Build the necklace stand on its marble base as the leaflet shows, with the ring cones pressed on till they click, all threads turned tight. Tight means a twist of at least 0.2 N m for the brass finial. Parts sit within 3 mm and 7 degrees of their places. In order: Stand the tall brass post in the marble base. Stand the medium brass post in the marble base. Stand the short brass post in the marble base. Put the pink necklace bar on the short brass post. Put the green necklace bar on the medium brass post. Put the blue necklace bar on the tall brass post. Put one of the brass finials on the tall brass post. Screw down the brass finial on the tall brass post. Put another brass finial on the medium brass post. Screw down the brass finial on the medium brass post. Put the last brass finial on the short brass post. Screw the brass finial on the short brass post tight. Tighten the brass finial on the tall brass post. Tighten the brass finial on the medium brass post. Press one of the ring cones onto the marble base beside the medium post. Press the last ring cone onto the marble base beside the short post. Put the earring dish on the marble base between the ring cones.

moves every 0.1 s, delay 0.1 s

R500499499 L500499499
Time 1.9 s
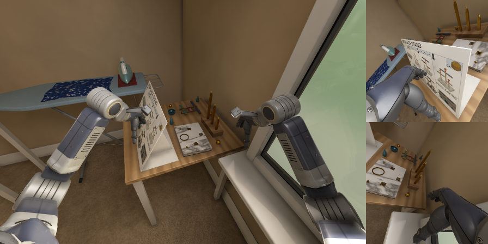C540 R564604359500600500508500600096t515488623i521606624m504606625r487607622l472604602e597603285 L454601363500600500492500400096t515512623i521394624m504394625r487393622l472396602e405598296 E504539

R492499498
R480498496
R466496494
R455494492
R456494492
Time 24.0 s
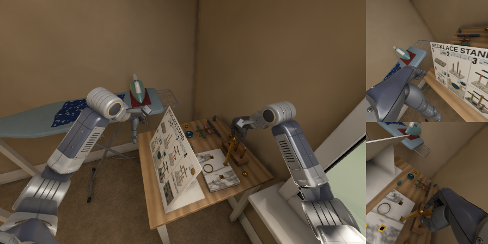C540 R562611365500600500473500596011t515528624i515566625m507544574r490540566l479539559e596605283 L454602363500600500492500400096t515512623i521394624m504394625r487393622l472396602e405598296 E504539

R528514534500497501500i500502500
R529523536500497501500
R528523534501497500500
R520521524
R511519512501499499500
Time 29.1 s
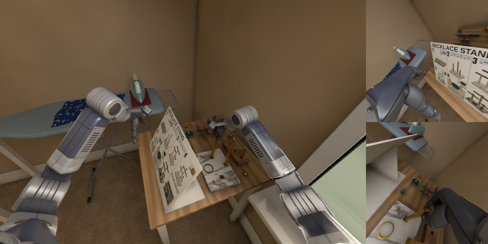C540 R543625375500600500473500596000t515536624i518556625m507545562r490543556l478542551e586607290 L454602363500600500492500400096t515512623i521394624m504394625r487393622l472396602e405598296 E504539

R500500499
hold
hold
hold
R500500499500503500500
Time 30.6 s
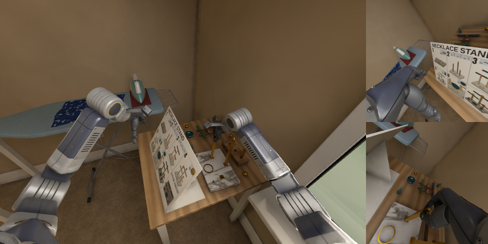C540 R543627376500600500489500599000t519536624i516557626m507545562r490543556l478542551e584608290 L454602363500600500492500400096t515512623i521394624m504394625r487393622l472396602e405598296 E504539

hold
Rt498522491
hold
hold
R501498499502503500500
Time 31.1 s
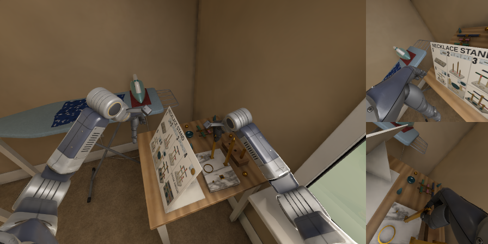C540 R543627376500600500489500599000t517536624i516557626m507545562r490543556l478542551e584608290 L454602363500600500492500400096t515512623i521394624m504394625r487393622l472396602e405598296 E504539

R501498498503505500500
R500499497502506500500
R500499496502506500500
R501499497502506500500
R501499497502506500500
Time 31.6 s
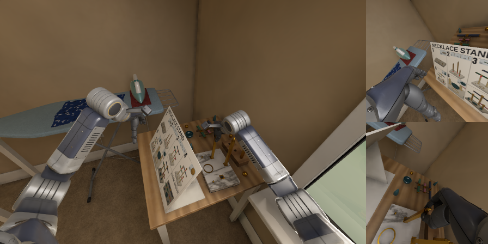C540 R543627375500600503498497600000t516536624i516557626m507545562r490543556l478542551e583610289 L454602363500600500492500400096t515512623i521394624m504394625r487393622l472396602e405598296 E504539

R500499498502504500500
R500499498i505475488
hold
hold
hold
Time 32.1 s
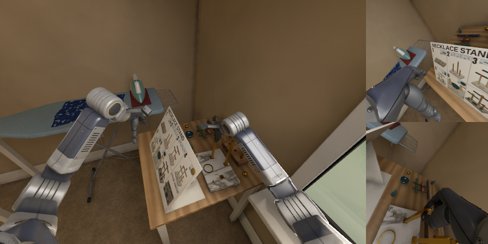C540 R543626375501600506503494600000t516536624i516557626m507545562r490543556l478542551e583611288 L454602363500600500492500400096t515512623i521394624m504394625r487393622l472396602e405598296 E504539

hold
hold
R500499499500495500500
R500499500500489500500
R501499501500486500500e508496498
R501500501500486500500
